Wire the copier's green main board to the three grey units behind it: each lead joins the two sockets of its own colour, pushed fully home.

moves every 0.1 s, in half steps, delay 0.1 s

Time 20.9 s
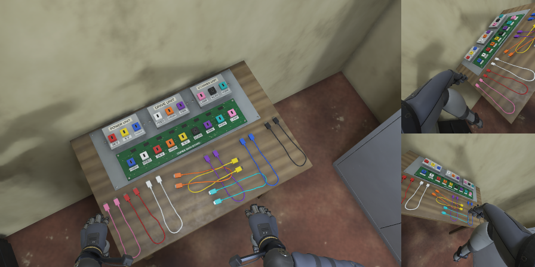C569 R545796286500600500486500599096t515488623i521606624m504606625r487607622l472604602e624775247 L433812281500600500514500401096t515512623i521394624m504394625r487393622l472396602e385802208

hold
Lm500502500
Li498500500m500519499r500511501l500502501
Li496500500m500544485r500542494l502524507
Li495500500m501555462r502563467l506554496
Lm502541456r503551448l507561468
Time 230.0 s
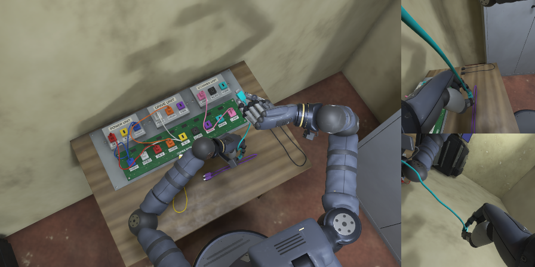C569 R533730363431514571428494431003t515534624i516559626m507545563r490543556l478541551e621786370 L542831355531593478437502422002t515466624i516441625m507455564r490459557l479460552e461818294

R500536539467498501500 L493502516491488500500m500499499r499499499l500499499
R501536542465500500500 L493502516491486500500
R499536541465500500500 L493500516493486501500
R499536541465500500500 L492500514493486501500
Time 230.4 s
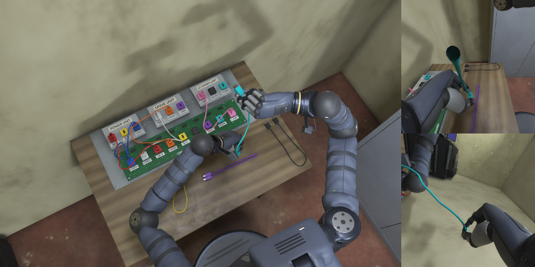C569 R533738372430531564429476434003t515534624i516559626m507545563r490543556l478541551e623793369 L540832359533591475445496416003t515466624i516441625m507455563r490458556l478458551e462817295

R499538541465502500500 L492502514493486501500
R499538541463502499500 L493502515493486501500e498488504
R500536544463502499500e495524498 L493502515493486501500
R499536541466504498500 L493502516495484502500
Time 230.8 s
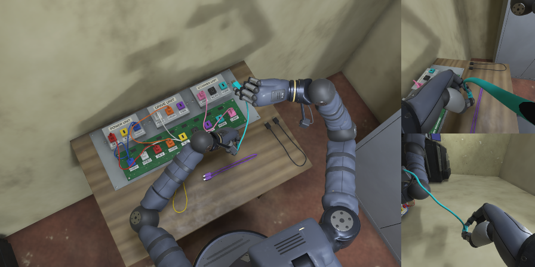C569 R533747381430548554428459443003t515534624i516559626m507545563r490543556l478541551e624799368 L538832362535590473455491411003t515466624i516441625m507455563r490458556l478458551e462815296

R499538541467506496500 L493502515496484500500
R499536541467506496500 L492502514496484500500
R499538541464506497500 L492502514496484500500
R498538543465508495500 L493500515495486502500
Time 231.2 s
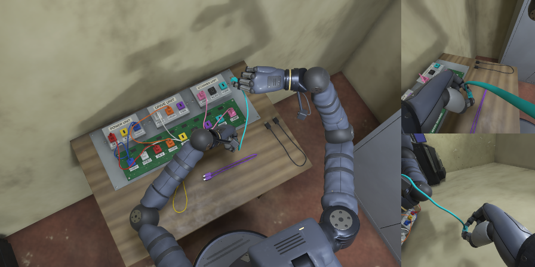C569 R533756390433562541426448458003t514534624i516559626m507545563r490543556l478541551e623803368 L537833365538589474466487407003t515466624i516441625m507455563r490458556l478458551e462814297

R498538543467510496500 L493502515497486503500
R499538541467510496500 L492502514497484501500
R499538541467510496500t506534484i507465480 L492500514497484501500
R498538543468512494500 L492500514499484502500
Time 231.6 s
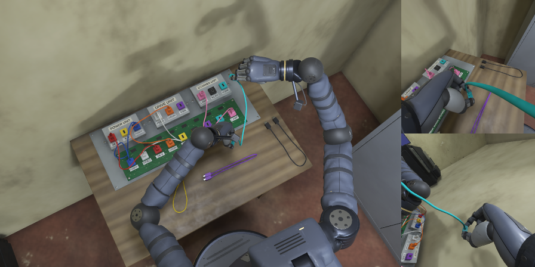C569 R533765399437573527422441479003t514534624i516559626m507545563r490543556l478541551e622805367 L535833369540588476477484404003t515466624i516441625m507455563r490458556l478458551e463813298

R498538543468512494500 L493502515500484500500
R499538541469514495500 L493502515500484500500
R499538541469514495500 L492502512500484500500
R498538543469516495500 L492500512502484501500
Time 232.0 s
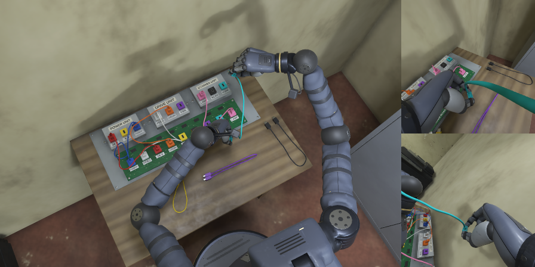C569 R532774408442581513419442501003t515534624i516559625m507545563r490543556l478541551e621806367 L534834372542588480489483402003t515466624i516441625m507455563r490458556l478458551e463813298

R498538543469518495500 L492500514502484501500
R499540541469518495500 L493500515502484501500t506465483r500499500
R499540541470518493500 L494502513503484499500
R499540541472518494500 L494502513503484499500
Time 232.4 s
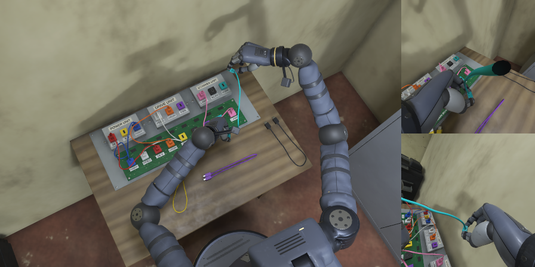C569 R532783417446584499418448525003t515534624i516559625m507545563r490543556l478541551e618806368 L532834376544589486502484401003t515466624i516441625m507455563r490457556l478458551e463813298

R499538541474520495500 L492502514503484499500
R499540541474522495500 L492500512504484500500
R499540541474524495500 L492502512504486500500
R499540541474524495500 L492502512505486498500
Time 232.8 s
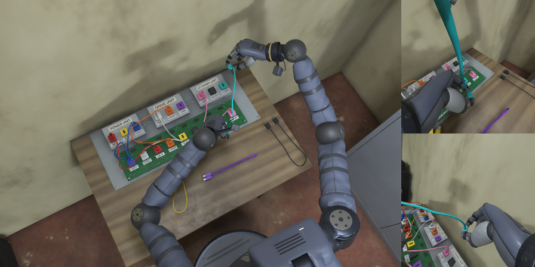C569 R532793426449585488422460547003t515534624i516559625m507545563r490543556l478541551e615805368 L531834379546589494514486402003t515466624i516441625m507455563r490457556l478458551e463814298

R499540541474524495500 L494502513505484498500
R500542539475524493500 L494502513505484498500e497500497
R501544538476526494500 L494502513507486499500
R501552533478528495500 L492502512507486499500
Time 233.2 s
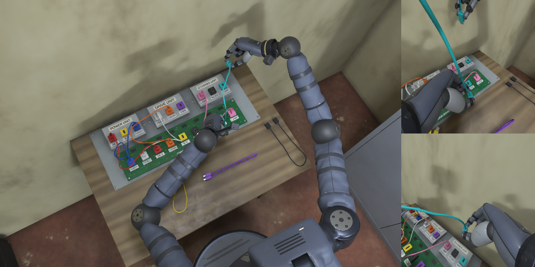C569 R532802435450584480431475568003t515534624i516559625m507545563r490543556l478541551e611803369 L529835382547588503525490404003t515466624i516441625m507455563r490457556l478458551e463815297

R499564526480526496500 L492502512506486496500
R499578517480524496500 L492502514508486497500
R500588511482524496500 L492502514508486497500
R501592507487518499500 L492502512508486497500
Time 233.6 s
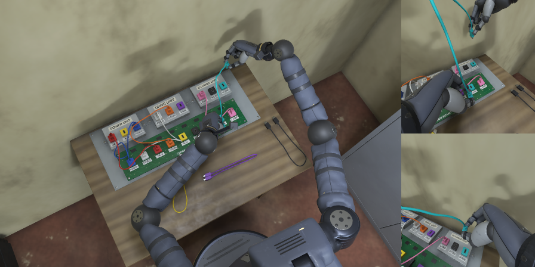C569 R532816441449582476445490583003t515534624i516559625m507545563r490543556l478541551e609806368 L527835386548587513535494407003t515466624i516441625m507455563r490457556l478458551e463816296

R501592507494510499500e505534489 L495500511508486497500
R501588507 L494502513508488497500
R502584505 L492502512506490496500
R499572502 L492502512506492496500
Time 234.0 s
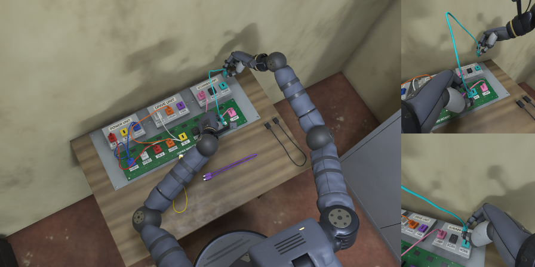C569 R532836442447581475453496588003t515534624i516559625m507545563r490543556l478541551e610814366 L526835389548584523544499410003t515466624i516441625m507455563r490457556l478458551e464819296

R499556502 L495502511
R499534502 L497502507
R500518500 L498500505500498500500
R500506500
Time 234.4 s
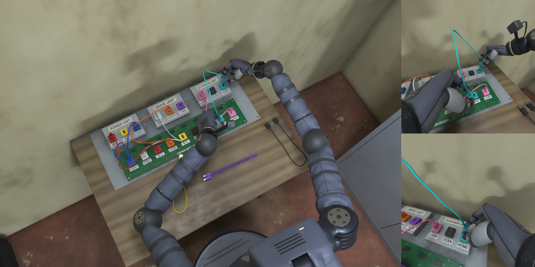C569 R532849443447581475453496588003t515534624i516559625m507545563r490543556l478541551e608819364 L525836391549583527548500412003t515466624i516441625m507455563r490457556l478458551e464820295

hold
hold
hold
hold
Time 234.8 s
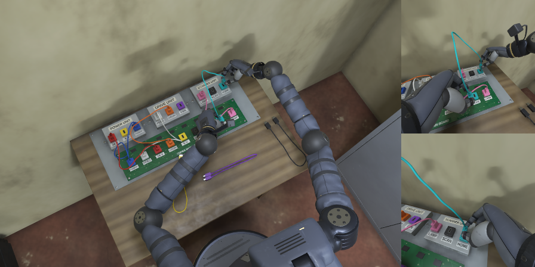C569 R532850443447581476453496588003t515534624i516559625m507545563r490543556l478541551e607819364 L524836392549583527548500412003t515466624i516441625m507455563r490457556l478458551e465820296

R498498499
Rt507534484
hold
hold
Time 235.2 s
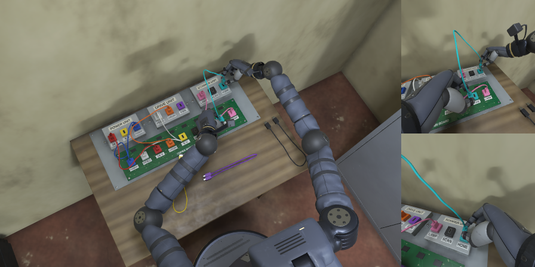C569 R532850443447581476453496588003t515534624i516559625m507545563r490543556l478541551e607819364 L525836392549583527548500412003t515466624i516441625m507455563r490457556l478458551e465820296

hold
hold
Rt502534483i507466481
hold
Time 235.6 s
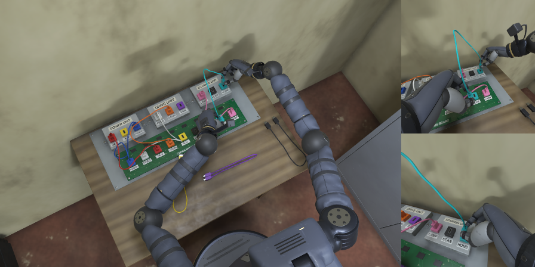C569 R532850443447581476453496588003t518534624i516559625m507545563r490543556l478541551e607819364 L525836392549583527548500412003t515466624i516441625m507455563r490457556l478458551e465820296

hold
R502508501498496499500
R502514501499492497500
R502516501501492498500
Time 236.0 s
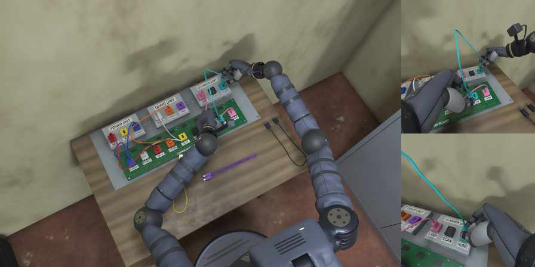C569 R532851443448581474452497588003t518534624i516559625m507545563r490543556l478541551e606819364 L525836392549583527548500412003t515466624i516441625m507455563r490457556l478458551e465820296

R500514500501494498500
R500512500
R501510498
R501512498t501533484i507465480
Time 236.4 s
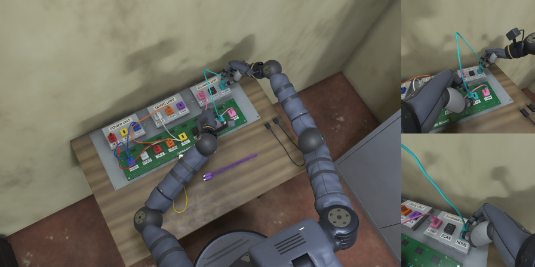C569 R532853443450582473448497585003t518534624i516559625m507545563r490543556l478541551e604817365 L525836392549583527548500412003t515466624i516441625m507455563r490457556l478458551e465820296

R503516499
hold
hold
hold
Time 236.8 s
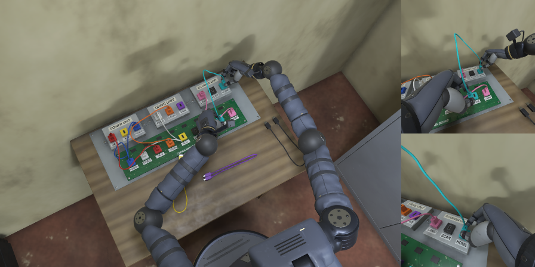C569 R532854443449582473448496585003t518534624i516559625m507545563r490543556l478541551e604818365 L525836392549583527548500412003t515466624i516441625m507455563r490457556l478458551e465820296

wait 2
R501508498
R500500500t499533484
R500494500
R500488500
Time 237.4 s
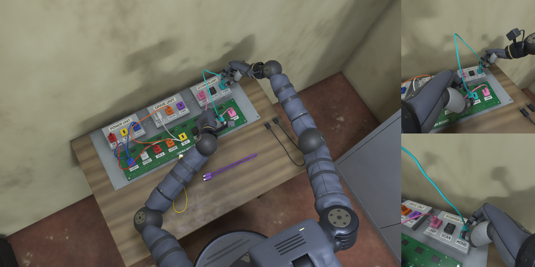C569 R532853443450582473448497585003t518534624i516559625m507545563r490543556l478541551e604818365 L525836392549583527548500412003t515466624i516441625m507455563r490457556l478458551e465820296

R500490500
R500494500t506533484
hold
Rt512533485
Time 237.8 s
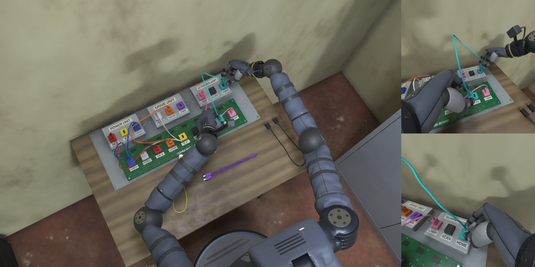C569 R532852443450582473448497585002t508535623i517559625m507545563r490543556l478541551e604817365 L524836392549583527548500412003t515466624i516441625m507455563r490457556l478458551e465820296

hold
hold
hold
R498504499497510503500t512532486i506467482
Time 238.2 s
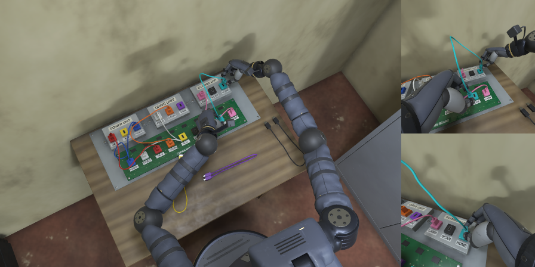C569 R532852443450582473448497585002t510534623i517558625m507545563r490543556l478541551e604817365 L524836392549583527548500412003t515466624i516441625m507455563r490457556l478458551e465820296

R497508497496518505500t513531486i506468483
R500510496496520505500t512530487i505469484
R501510498497516503500i506470485
R501510498499508502500t505530487
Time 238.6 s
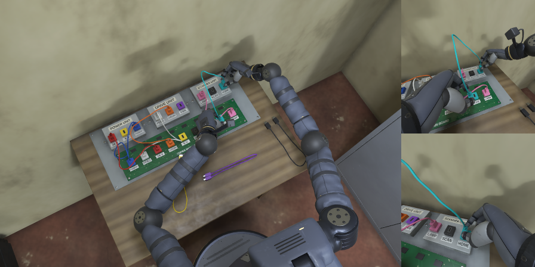C569 R532853443445580476458498591004t516533624i516558625m507545563r490543556l478541551e608821363 L525836392549583527548500412003t515466624i516441625m507455563r490457556l478458551e465820296

R501512498t502529487i506471485
R501514498
R501516498498500499500
Rt501529488i506472486
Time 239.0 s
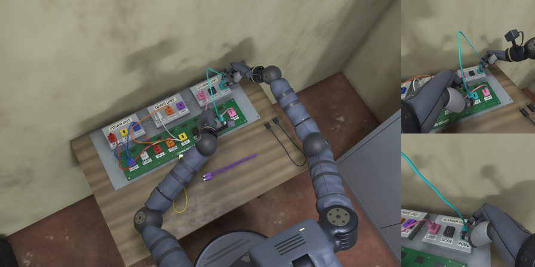C569 R532854443443579478461498592004t519533624i516558625m507545563r490543556l478541551e609822363 L525836392549583527548500412003t515466624i516441625m507455563r490457556l478458551e465820296

hold
hold
Rt500529488 L499500502
hold
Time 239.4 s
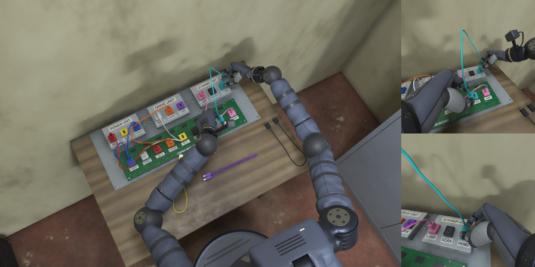C569 R532854443443579478462498592004t519533624i516558625m507545563r490543556l478541551e609823363 L525836392549583527548500412003t515466624i516441625m507455563r490457556l478458551e465820296

hold
hold
hold
R498508499
R498500499t499529488
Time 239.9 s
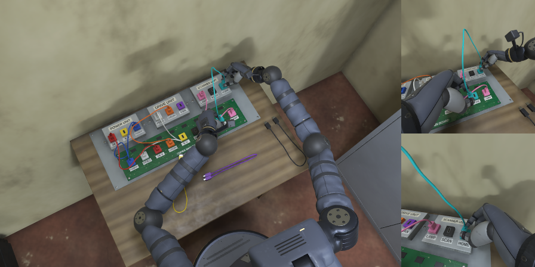C569 R532854443443579478462498592004t518533624i516558625m507545563r490543556l478541551e609823363 L525836392549583527548500412003t515466624i516441625m507455563r490457556l478458551e465820296

R498494499
R498490499
R498490499
R500494500
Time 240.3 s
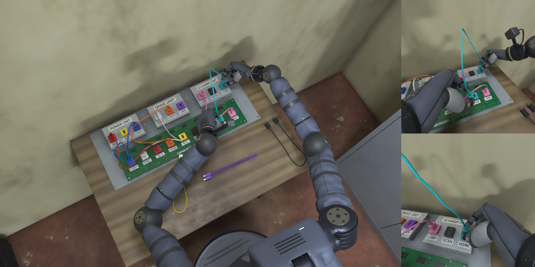C569 R532852443443579478461499592004t515533624i516558625m507545563r490543556l478541551e609822363 L524836392549583527548500412003t515466624i516441625m507455563r490457556l478458551e465820296

hold
hold
hold
hold
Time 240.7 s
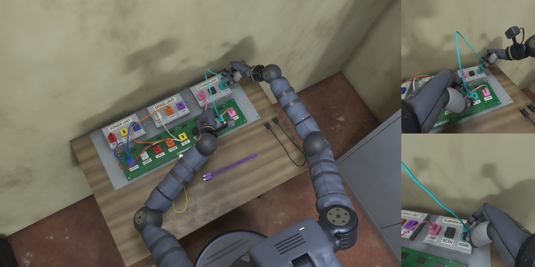C569 R532852443444579477461499592004t514533624i516558625m507545563r490543556l478541551e609822363 L524836392549583527548500412003t515466624i516441625m507455563r490457556l478458551e465820296

R499502502496496494500
R498504505493494490500t505529488
R496506505492494492500
R497510501492494492500
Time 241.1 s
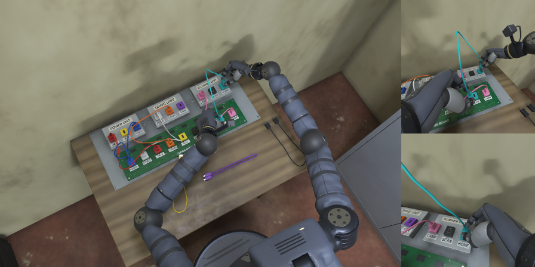C569 R532853444448581473459503591004t514533624i516558625m507545563r490543556l478541551e606819364 L525836392549583527548500412003t515466624i516441625m507455563r490457556l478458551e465820296

R499510497
R503514499
R503516499
R501516498
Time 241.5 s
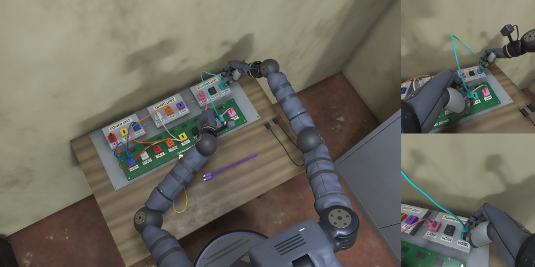C569 R532853443450581470457506590004t514533624i516558625m507545563r490543556l478541551e602816365 L525836392549583527548500412003t515466624i516441625m507455563r490457556l478458551e465820296

R501518498
hold
hold
hold
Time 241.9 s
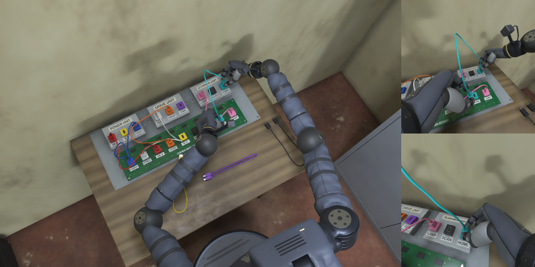C569 R532853443450581471457506590004t514532624i516558625m507545563r490543556l478541551e602816365 L525836391549583527548500412003t515466624i516441625m507455563r490457556l478458551e465820296

hold
R501510498t505530487i505473487
R500502500
R498494499
R498486499
